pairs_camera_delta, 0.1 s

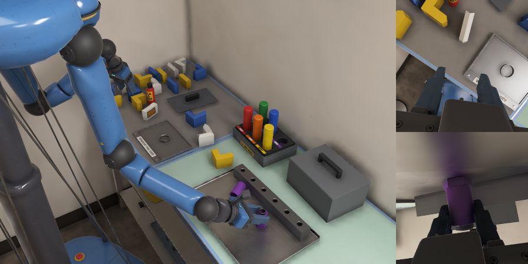R 207 272 1341, 82 19 55, -36 -57 74, 35. L -292 -180 1680, 21 56 80, 83 33 -44, 50. Base. Camera 1104, -3 -78 -62

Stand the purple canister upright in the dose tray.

R: position x=-1 y=+1 z=+1 rotation rx=-0.1 ry=-0.2 rz=+0.3 grip=+15 | L: position x=+0 y=+0 z=+0 | base forward=+0 left=+0 turn_left=+0.0
